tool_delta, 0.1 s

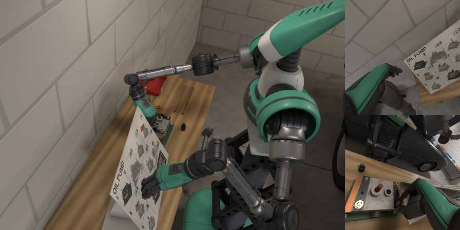R 1 1035 1074, 0 100 0, 72 0 -69, 1, tips 14 35 124, 16 57 125, 7 44 66, -10 42 58, -22 41 53. L 68 790 554, 0 100 0, 100 0 -9, 96, tips 15 12 123, 21 -106 124, 4 -106 125, -13 -107 122, -28 -104 102. Base. Camera 1132, 7 67 74, 99 -11 0

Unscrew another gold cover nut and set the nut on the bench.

R500501497500500500499t503517494i503484493m500500499r499500499l500501499 L500500500 B500500500
